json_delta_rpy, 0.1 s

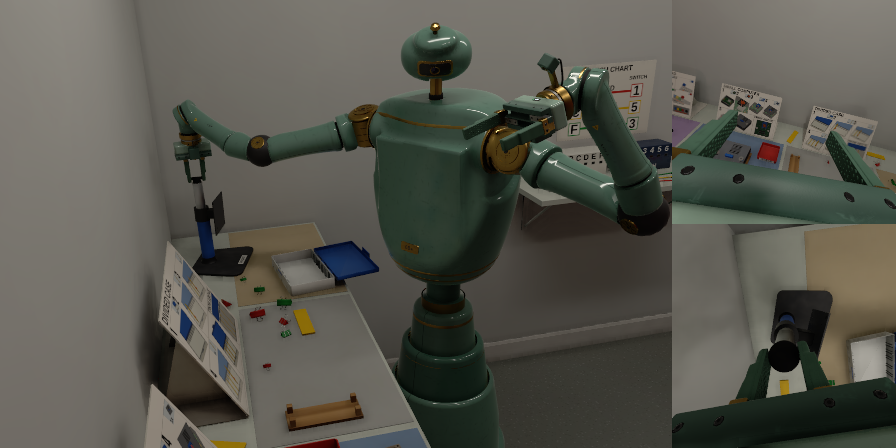R 337 -735 1103, -5 -9 -99, -91 40 1, 34. L 394 388 1403, 88 -37 -29, -41 -91 -5, 110. Base. Camera 1279 971 1658, -62 -69 -36, -73 68 -5

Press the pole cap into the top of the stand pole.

{"right": {"position": {"x": 0.6, "y": 1.4, "z": -0.4}, "rotation": {"roll": -2.5, "pitch": 1.1, "yaw": 0.0}, "grip": 0.00}}
